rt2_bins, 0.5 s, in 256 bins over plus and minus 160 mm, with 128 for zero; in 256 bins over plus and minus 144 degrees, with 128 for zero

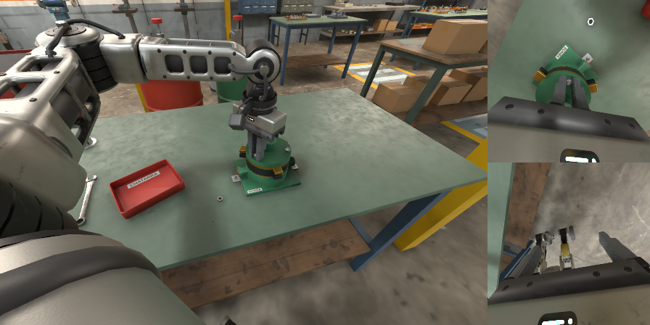R 341 -215 1067, 0 0 -100, 0 -100 0, 110. L 433 228 959, 0 0 -100, 16 99 0, 12. Base. Head 34 43. Camera 109 46 1272, 61 41 -68, 56 -83 0

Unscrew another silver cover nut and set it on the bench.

0 128 128 128 128 128 128 0 128 128 128 128 128 150 254 128 128 128 128 128
